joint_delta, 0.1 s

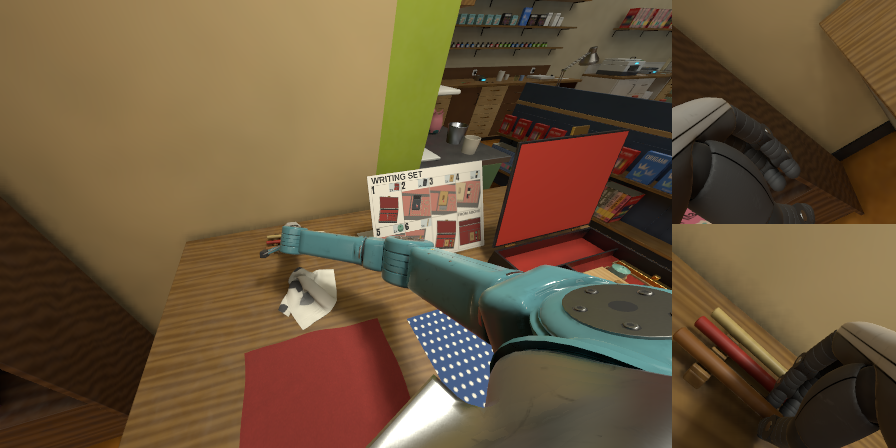R joints 59 23 -64 63 5 -61 77, 682 -258 825, 23 -11 -97, 87 -42 26, 7, tips 15 36 124, 20 59 125, 4 59 125. L joints 44 94 -41 132 66 -55 41, 415 359 1005, 1 0 -100, -99 13 -1, 23, tips 15 -28 124, 21 -66 125, 4 -66 125. Torso joints 309. Base. Head -36 39. Camera 137 -50 1376, 63 -45 -63, -58 -81 0

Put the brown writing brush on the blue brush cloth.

R500500500498500501500493t501512496i500493498m500495498 Lt500500500i500500500m499500499 B500500500 E501500
